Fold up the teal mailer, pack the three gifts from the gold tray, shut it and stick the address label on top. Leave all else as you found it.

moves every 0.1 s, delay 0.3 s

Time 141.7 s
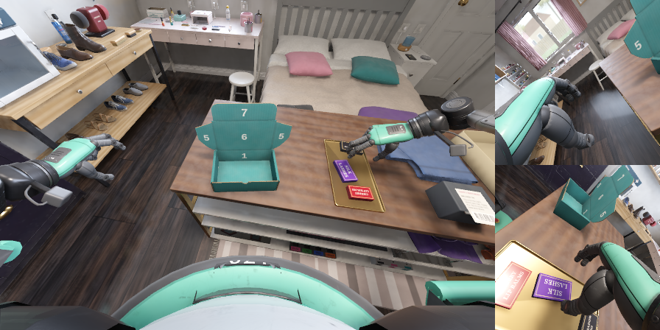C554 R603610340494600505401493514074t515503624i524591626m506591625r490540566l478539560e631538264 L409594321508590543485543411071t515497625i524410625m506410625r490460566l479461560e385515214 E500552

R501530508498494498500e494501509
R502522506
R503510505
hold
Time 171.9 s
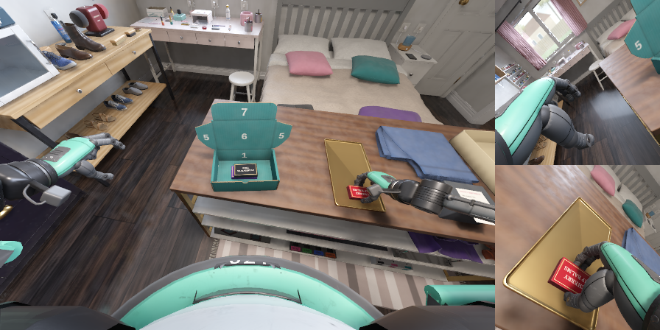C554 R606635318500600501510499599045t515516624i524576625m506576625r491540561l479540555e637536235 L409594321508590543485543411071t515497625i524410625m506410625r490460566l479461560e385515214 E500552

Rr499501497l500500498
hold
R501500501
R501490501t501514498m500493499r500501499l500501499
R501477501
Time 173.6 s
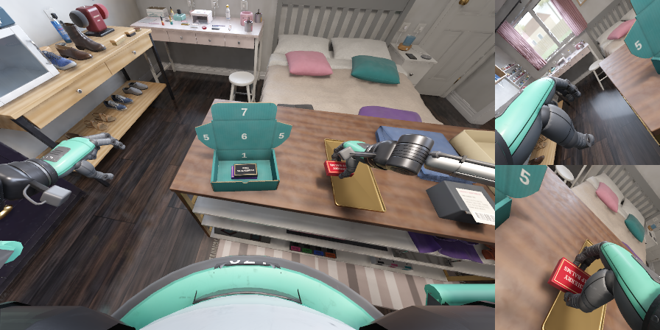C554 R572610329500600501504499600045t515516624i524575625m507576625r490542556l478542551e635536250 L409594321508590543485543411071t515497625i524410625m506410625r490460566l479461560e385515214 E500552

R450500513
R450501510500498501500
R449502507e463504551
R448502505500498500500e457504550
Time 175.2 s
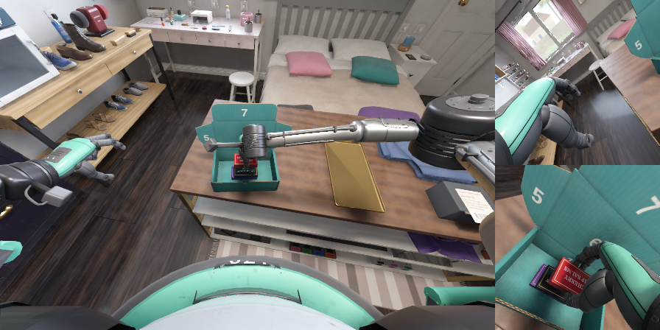C554 R502614338500600501494499600045t515516624i524575625m507576625r490542556l478542551e591547302 L409594321508590543485543411071t515497625i524410625m506410625r490460566l479461560e385515214 E500552

R501509502
R502521503
R502527503
R501525502e482509504
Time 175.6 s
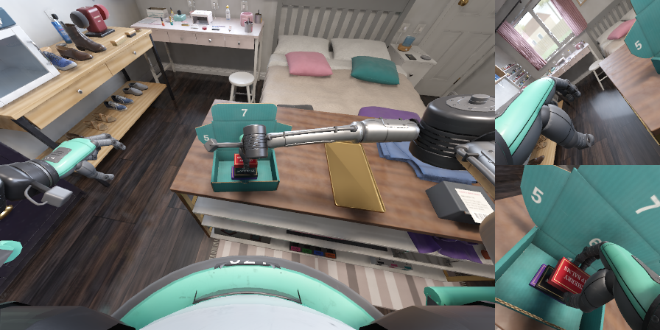C554 R502615338500600501494499600045t516516624i524576625m506575625r490543556l478542551e591547302 L409594321508590543485543411071t515497625i524410625m506410625r490460566l479461560e385515214 E500552

R500520502e483506505
R501516501
R501511501t500507499i499496500m500496499
R501505502t499500500i500499500m500499500
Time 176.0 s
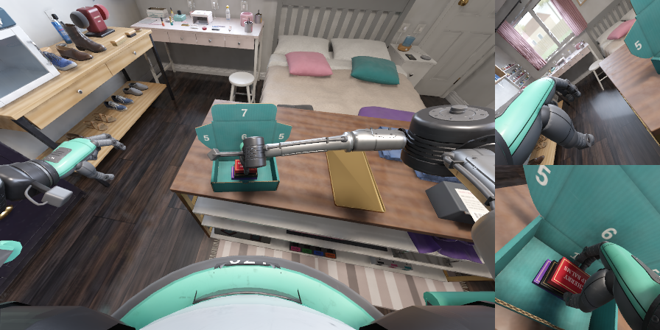C554 R502626339500600501494499600045t516516624i524576625m506575625r490543556l478542551e589551302 L409594321508590543485543411071t515497625i524410625m506410625r490460566l479461560e385515214 E500552

Rt500499500i500501500m500501500
Rt500499500i500502500m500502500
Rt500499500i500503500m500503500
Rt500498500i500503500m500503500
Rt500492500i500508500m500509500r500498503l500499503
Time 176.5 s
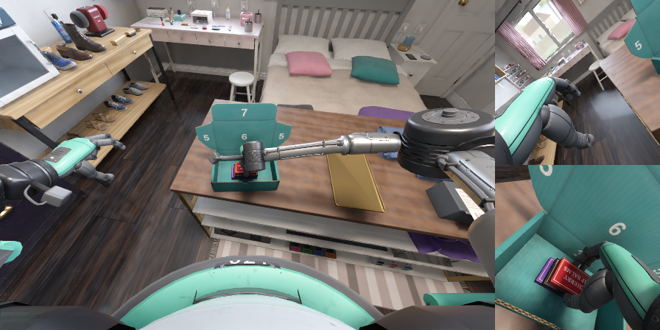C554 R502628339500600501494499600049t516513624i524577625m506577625r490543556l478542551e588552302 L409594321508590543485543411071t515497625i524410625m506410625r490460566l479461560e385515214 E500552

Rt500493500i500508500m500509500r500497504
Rt499495500r500498506l501498506
Rl500499503
Rl500500503
Rr500500502l500500502
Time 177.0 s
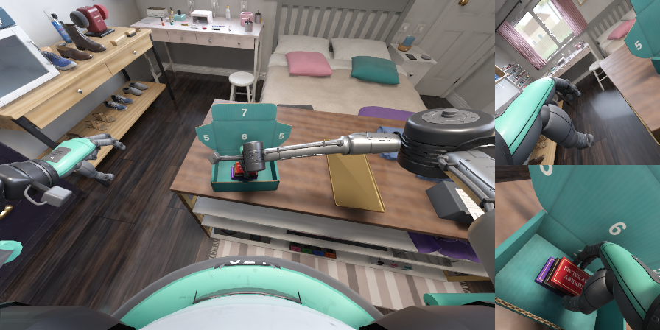C554 R502628339500600501494499600064t516507624i524585625m506586626r490541559l478541553e589552302 L409594321508590543485543411071t515497625i524410625m506410625r490460566l479461560e385515214 E500552

Rt500501500r500500502
Rr500500502
Rr500500502l500500501
Rr500500502
hold
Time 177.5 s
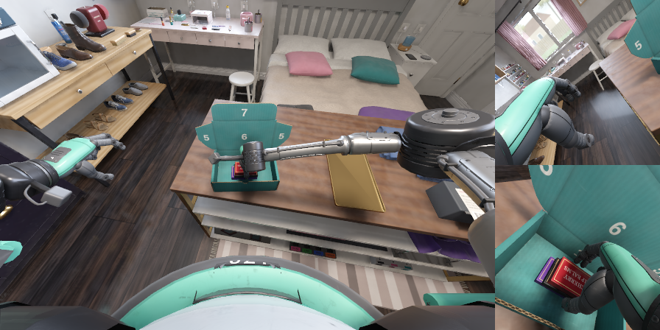C554 R502628339500600501494499600065t515507624i524586625m506587625r490540565l478540558e589552302 L409594321508590543485543411071t515497625i524410625m506410625r490460566l479461560e385515214 E500552

Rl501499501
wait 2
R501488501 Lt500497499i500506500m500506500
R501473500 Lt500491499i500512500m500511500
R502461499e494481507 Lt500490499i500512500m500512500
R505459497t500503500i500497500m500497500e497478506 Lt499488500i500512500m500512500
R522471496t500509500i500491500m500492500e510482499 Lt499489500i500510500m500511500
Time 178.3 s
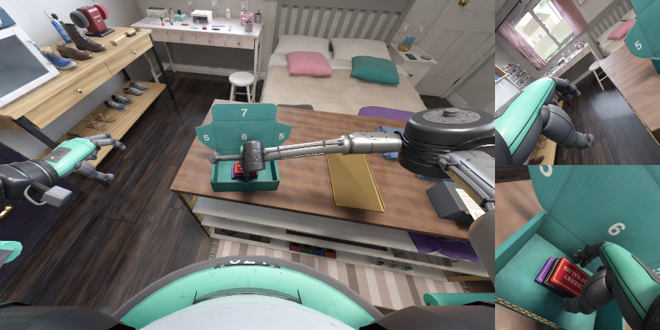C554 R502624338500600501494499600065t515507624i524586625m506587625r490540566l479539559e590550302 L409594321508590543485543411067t516495625i524413625m506413625r490460566l479461560e385515214 E500552

R541487495t500512500i500488500m500488500e524488490 Lt500490500i500505500m500504500
R550496495t500512500i500488500m500488500e531491484 Lt500496500i500504500m500504500
R551497495t500510500i500493500m500489500e530491481 Lt500498500m500502500
R551496495t500502500i500495500m500495500e530491477 Lt500497500
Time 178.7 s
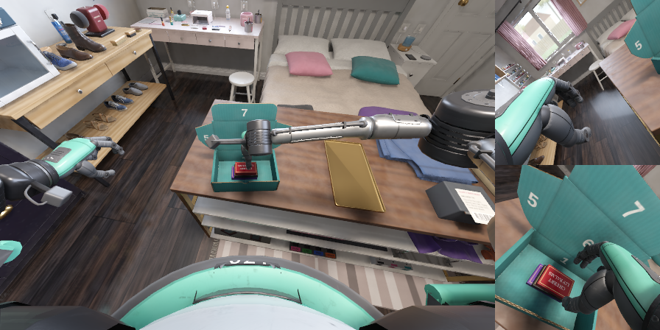C554 R509609336500600501494499600055t515512624i524581625m506582626r490540566l479539559e601543298 L409594321508590543485543411038t515481624i524428625m506428625r490460566l479461560e385516214 E500552

R550495495t500502500i500497500m500496500e529491474 Lt501493499i499504499m500503499r500500499l500500499
R550496494t500499500i500499500e526493471 Lt500499500i500501500m500501500r499500500l500499500
R550496494500500500500t500505499i500498500m500496499r500500499l500500499e525494467 Lt500496500i500502500m500502500
R550495494503499500500t500502500i500499500m500500499r499500500l500500501e525493461 Lt499502501i500498501m500499501r500500501l500500501
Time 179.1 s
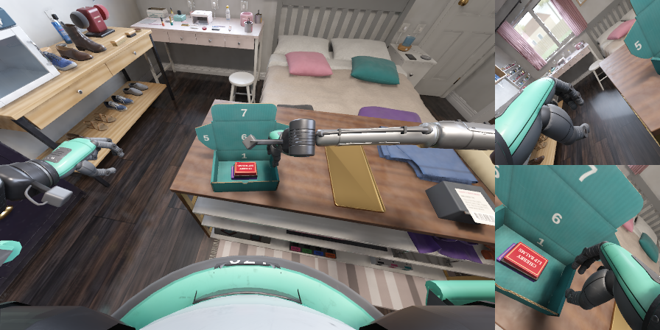C554 R530606334500600501494499600035t515521624i524571625m506571626r490540566l479539559e618539284 L409594321508590543485543411031t515477624i524431625m506430625r490460566l479461560e385516214 E500552

R550496493507498501500t500503500i500498500m500499500l501500500
R550495492509497501500t500507499i499496499m500497499r500500498l500500499 Lt500502500
R551495491509497501500t500501500i500501500m500501500r501500500l501500500
R550496492509497501500t500499500i500501500l500500501
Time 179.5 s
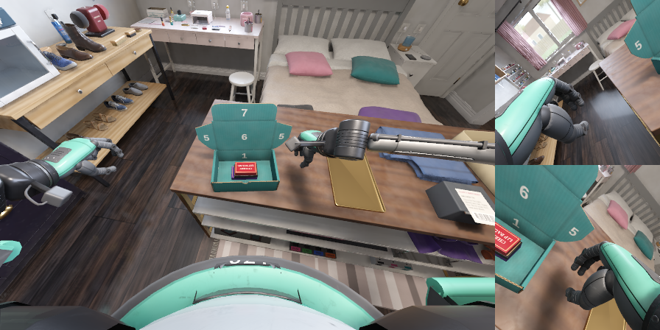C554 R549604331500600503494497600030t515524624i524569625m506568625r490540566l479539559e629537268 L409594321508590543485543411027t515474624i524432625m506432625r490460566l479461560e385516214 E500552

R550496492509498501500m500503501r500500501l500500501
R550495492508498501500
R550495492508497501500e492493445
R550496492509497501500e489492447
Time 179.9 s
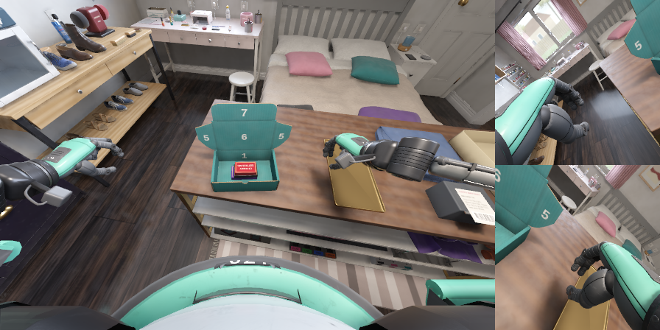C554 R572600327497598520489480597029t515526624i524569625m506569625r491540566l479539560e637534233 L409594321508590543485543411030t515476624i523431626m506431625r490460566l479461560e385516214 E500552

R550496492509497501500e487489455
R551496492509497501500
R548495493509498501500
R530498496
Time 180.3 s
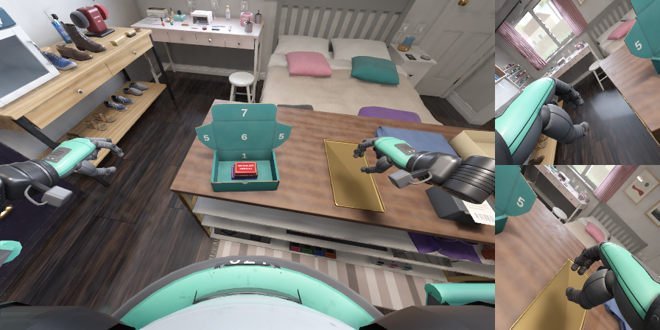C554 R594597324494594533486466593030t515524624i524569625m506570625r490540566l479539560e633530213 L409594321508590543485543411030t515476624i523431626m506431625r490460566l479461560e385515214 E500552

R511500500501499500500
R503501502
R502501502500500500500
hold
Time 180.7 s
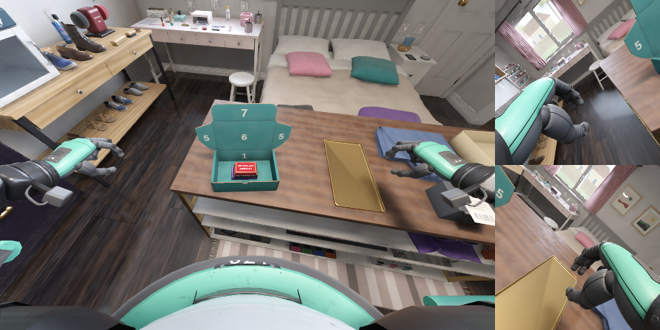C554 R608595321492590542484457589030t515524624i524569625m506570625r490540566l479539560e631526209 L409594321508590543485543411030t515476624i523431626m506431625r490460566l479461560e385516215 E500552

hold
hold
hold
L504498506
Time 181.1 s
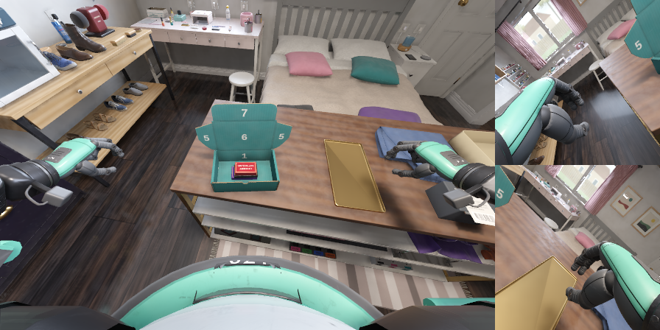C554 R609595321493590542484457589030t515524624i524569625m506570625r490540566l479539560e631525209 L409594321508590543485543411030t515476624i523431626m506431625r490460566l479461560e385516214 E500552

R503502502 L504498507
hold
L504497505
hold
hold
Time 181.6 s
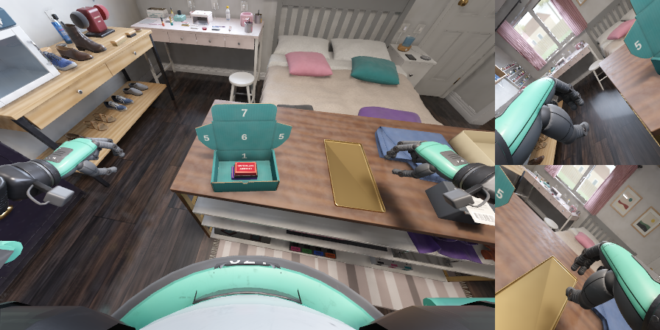C554 R609595321493590542484457589030t515524624i524569625m506570625r490540566l479539560e631525209 L409594322508590543485543411030t515476624i523431626m506431625r490460566l479461560e384516215 E500552

B498500501
B488500506
B474500512
B463500517
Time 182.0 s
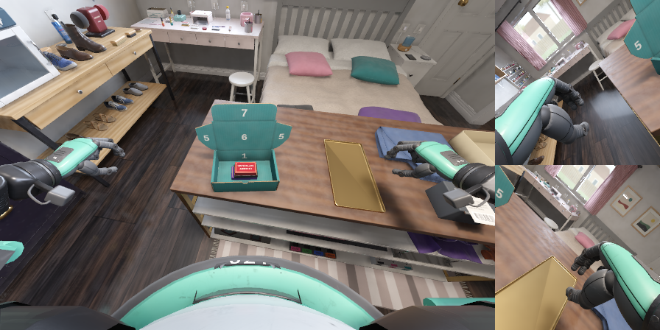C554 R609595321493590542484457589030t515524624i524569625m506570625r490540566l479539560e631525209 L409594322508590543485543411030t515476624i523431626m506431625r490460566l479461560e384516215 E500552

B463500517
B474500513
R500500503 B491499506
L495502508
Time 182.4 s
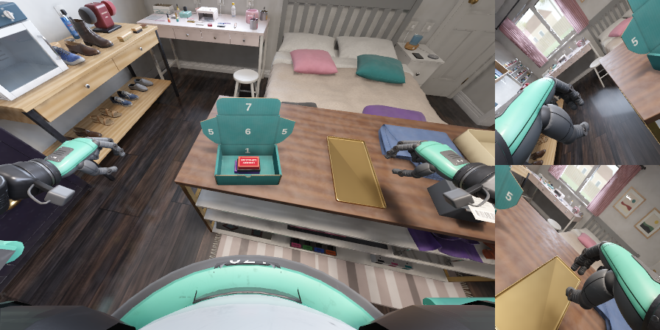C554 R608595321492591542484458589030t515524624i524569625m506570625r490540566l479539560e631525206 L409595321508590542485543411030t515476624i523431626m506431625r490460566l479461560e384516211 E500552

L490507507
L490505499499500499500
L497500492
hold
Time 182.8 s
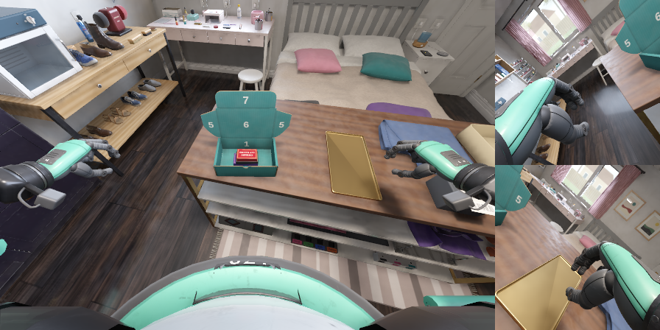C554 R603596319492590542484457589030t515524624i524569625m506570625r490540566l479539560e622525203 L404593320506590543484543411030t515476624i523431626m506431625r490460566l479461560e377518208 E500552

hold
hold
hold
hold
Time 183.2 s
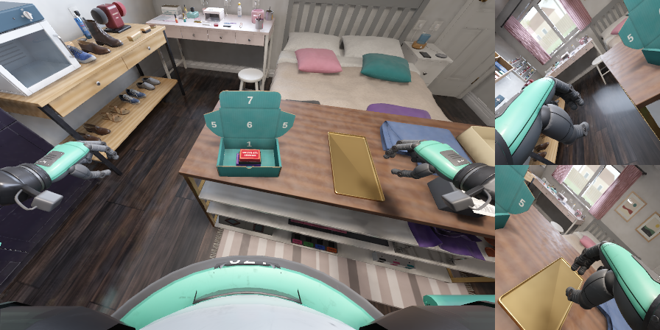C554 R604594319493590542484457589030t515524624i524569625m506570625r490540566l479539560e625525204 L404594319508590542485543411030t515476624i523431626m506431625r490460566l479461560e380518208 E500552

R491498511497499507500 L508499511497501493500 B500500500
R484498524493499513500 L518498524493501487500
R482500529492498514500 L520499528492501486500
R483500527494498513500 L517500526493501487500
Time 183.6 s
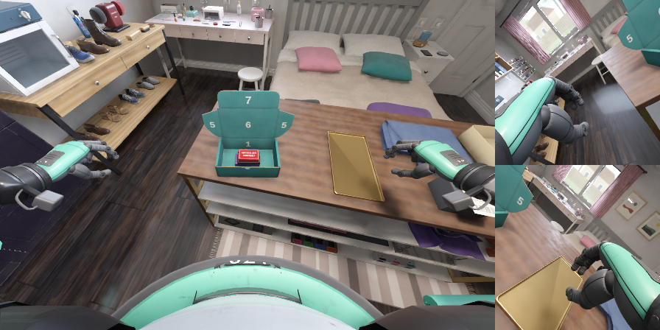C554 R604594319491591541484458589030t515524624i524569625m506570625r490540566l479539560e626523206 L405594319509591541485542411030t515476624i523431626m506431625r490460566l479461560e380518210 E500552

R483499522495499512500 L514499522494501488500
R483497519495499511500 L513498518495501489500
R484498519494499511500 L514498518495501489500
R485499521494499511500e498493534 L515499521494501489500
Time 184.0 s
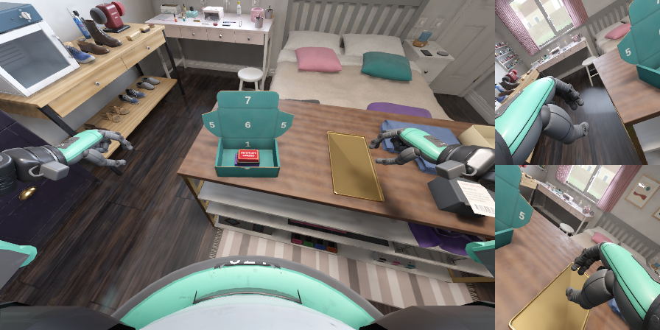C555 R595594328474591532489464593030t515524624i524569625m506570625r490540566l479539560e628516219 L412594328526591532490535407030t515476624i523431626m506431625r490460566l479461560e376517220 E500552

R484500524495499512500e498497530 L515500523494501488500
R483500523495499512500e496498532 L516499523495501488500e498517521
R485500519495499511500e495498530 L514499520495501490500e499519517
R488499515496499509500e496500522 L510499515496501492500e499517513
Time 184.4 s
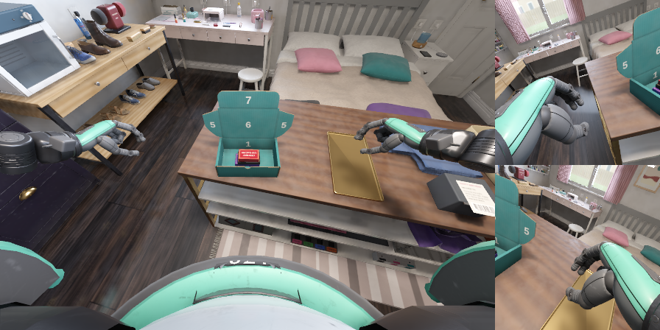C554 R587593338456587523494472596030t515524624i524569625m506570625r490540566l479539560e628511240 L419593338544587522494527404030t515476624i523431626m506431625r490460566l479461560e375519236 E500552

R491499511497499507500 L507499511497500494500e499514509
R493500510497499506500 L506498511498500494500e500509510
R493500511497500505500e497499509 L506499511498500494500e502504512
R491500512497500506500e497502513 L507500511497500494500e501501514
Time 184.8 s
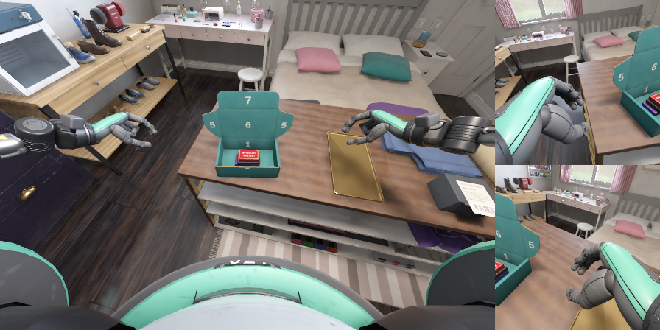C554 R580593345443581516496479598030t515524624i524569625m506570625r490540566l479539560e626510250 L425593345557581515496521402030t515476624i523431626m506431625r490460566l479461560e375526242 E500552

R488499516496499509500e493500522 L510499516496501492500e504496523
R483501522494498512500e487500533 L515500522494501488500e510494534
R479502527493499515500e482503539 L519502527492501486500e512497541
R477501530492499516500e479506540 L521502530492501484500e516498544
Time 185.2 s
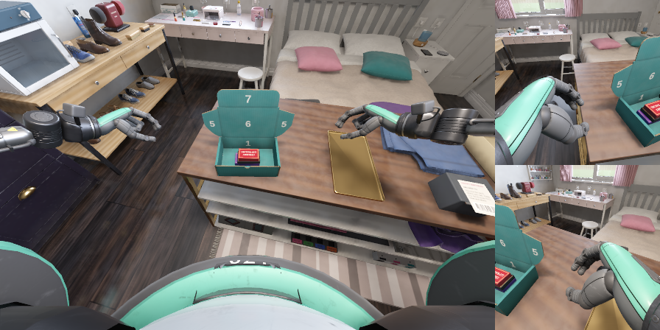C554 R576592350436576511497483599030t515524624i524569625m506570625r490540566l479539560e623510258 L428592350564576511497517401030t515476624i523431626m506431625r490460566l479461560e376526249 E500552

R475501529492499516500 L524502529492501484500e523493546
R473501526493499515500 L526501527493501485500e530489548
R469501522495499511500 L530500523495501489500e533486543
R464501519 L536500519e531487534
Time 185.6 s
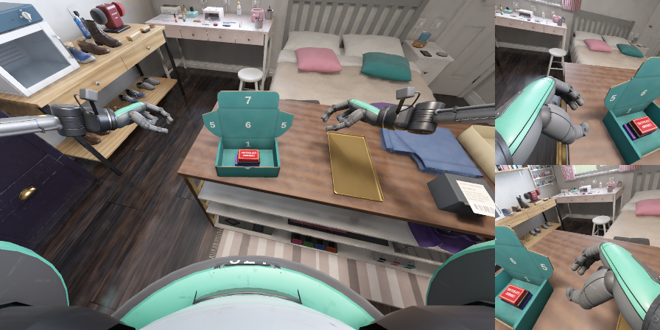C554 R566593361421561501497494600030t515524624i524569625m506570625r490540566l479539560e614513276 L438593361580560501497506400030t515476624i523431626m506431625r490460566l479461560e384524268 E500552

R469500513 L531499514e522493523
R485501505 L515500506e509498509
Le502499502
L500499499500499500500
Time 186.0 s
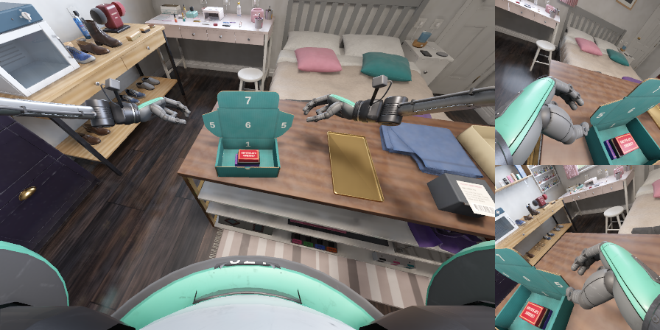C554 R551593370414550496496500600030t515524624i524569625m506570625r490540566l479539560e606517285 L452592370587550496495500400030t515476624i523431626m506431625r490460566l479461560e397520284 E500552

L501500499
hold
hold
R500500500
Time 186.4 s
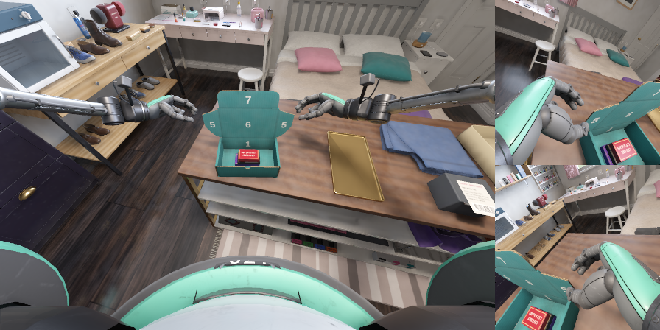C554 R549593371414550497497500600030t515524624i524569625m506570625r490540566l479539560e606517286 L454592371587550497496500400030t515476624i523431626m506431625r490460566l479461560e397519284 E500552

R499499499 L499499499
R499498499
hold
R501500500
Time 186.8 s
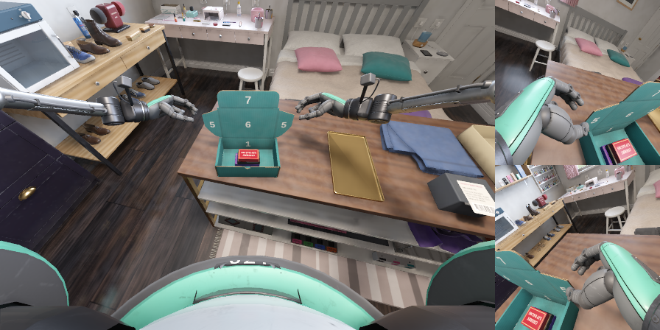C554 R549593371414551497497500600030t515524624i524569625m506570625r490540566l479539560e606516285 L454592371587550497496500400030t515476624i523431626m506431625r490460566l479461560e397519284 E500552

hold
hold
R496501500 L505501500
R489502500 L511502500
R486503500 L515503500e507498506
